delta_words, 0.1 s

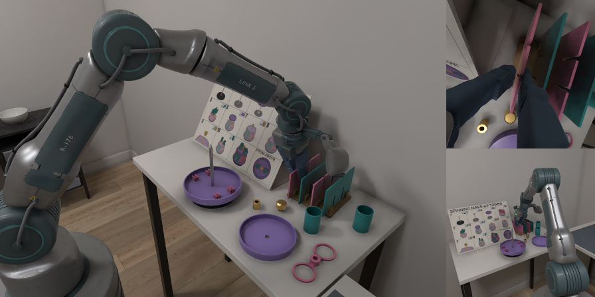R 210 492 732, 25 94 24, 69 0 -72, 10. Base. Camera 1370, -1 49 87, 100 2 0

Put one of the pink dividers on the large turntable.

R right 0 close 10 B500500500
